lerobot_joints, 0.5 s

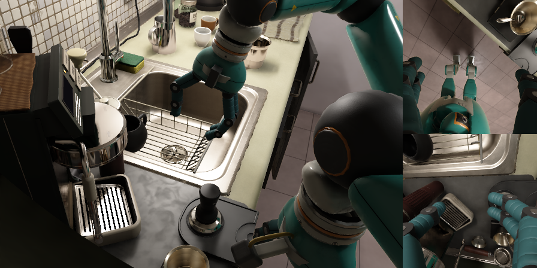R joints 31 127 9 105 -62 83 64, 453 -402 178, 25 -7 -97, -77 59 -24, 60, tips 0 -44 146, 12 33 147, -12 33 147. L joints 143 34 -76 81 -62 98 -8, 434 -67 184, 0 0 -100, 0 -100 0, 126, tips 0 75 145, 12 -74 147, -12 -74 147. Torso joints 391. Camera 605 73 565, -25 -72 -64, -96 25 9
{"right_j1.pos": 31.5, "right_j2.pos": 127.1, "right_j3.pos": 9.5, "right_j4.pos": 104.9, "right_j5.pos": -62.3, "right_j6.pos": 82.5, "right_j7.pos": 63.6, "right_grip.pos": 48, "right_thumb_x.pos": 0.0, "right_thumb_y.pos": -43.8, "right_thumb_z.pos": 145.8, "right_index_x.pos": 11.5, "right_index_y.pos": 33.4, "right_index_z.pos": 146.9, "right_middle_x.pos": -11.5, "right_middle_y.pos": 33.4, "right_middle_z.pos": 146.9, "left_j1.pos": 142.5, "left_j2.pos": 33.8, "left_j3.pos": -76.3, "left_j4.pos": 81.3, "left_j5.pos": -62.1, "left_j6.pos": 98.4, "left_j7.pos": -8.4, "left_grip.pos": 100, "left_thumb_x.pos": 0.0, "left_thumb_y.pos": 75.1, "left_thumb_z.pos": 145.4, "left_index_x.pos": 11.5, "left_index_y.pos": -74.0, "left_index_z.pos": 146.6, "left_middle_x.pos": -11.5, "left_middle_y.pos": -74.1, "left_middle_z.pos": 146.5, "t1.pos": 391.3}

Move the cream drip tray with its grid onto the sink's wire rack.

{"right_j1.pos": 14.8, "right_j2.pos": 126.7, "right_j3.pos": 16.1, "right_j4.pos": 106.9, "right_j5.pos": -67.2, "right_j6.pos": 63.5, "right_j7.pos": 39.4, "right_grip.pos": 33, "right_thumb_x.pos": 0.0, "right_thumb_y.pos": -31.8, "right_thumb_z.pos": 145.7, "right_index_x.pos": 11.5, "right_index_y.pos": 29.8, "right_index_z.pos": 147.0, "right_middle_x.pos": -11.5, "right_middle_y.pos": 29.8, "right_middle_z.pos": 147.0, "left_j1.pos": 142.5, "left_j2.pos": 33.8, "left_j3.pos": -76.3, "left_j4.pos": 81.3, "left_j5.pos": -62.1, "left_j6.pos": 98.4, "left_j7.pos": -8.5, "left_grip.pos": 100, "left_thumb_x.pos": 0.0, "left_thumb_y.pos": 75.1, "left_thumb_z.pos": 145.4, "left_index_x.pos": 11.5, "left_index_y.pos": -74.0, "left_index_z.pos": 146.6, "left_middle_x.pos": -11.5, "left_middle_y.pos": -74.1, "left_middle_z.pos": 146.5, "t1.pos": 391.3}
